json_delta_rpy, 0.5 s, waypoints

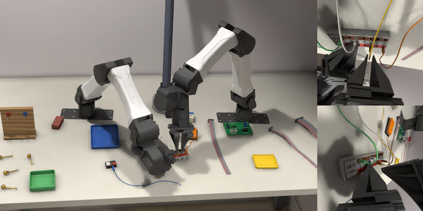R 328 -11 31, -44 61 -66, -36 55 75, 0. L 335 35 56, 49 6 -87, -11 99 1, 13. Camera 1728 -114 1160, -83 4 -55, 2 100 5

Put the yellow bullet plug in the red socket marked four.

{"right": {"position": {"x": 0.1, "y": -0.3, "z": 0.1}, "rotation": {"roll": -0.1, "pitch": 0.0, "yaw": 0.0}}, "left": {"position": {"x": 3.7, "y": -3.8, "z": -0.4}, "rotation": {"roll": -1.0, "pitch": -1.0, "yaw": 0.2}}}
